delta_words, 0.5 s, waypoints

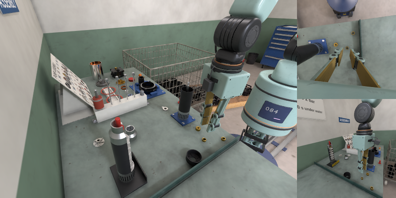R 244 404 428, 1 100 1, 28 1 -96, 31. Base. Camera 508, 0 55 83, 100 1 0

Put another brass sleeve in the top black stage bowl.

R right 1 down 76 near 3 tipnear 1 B500500500
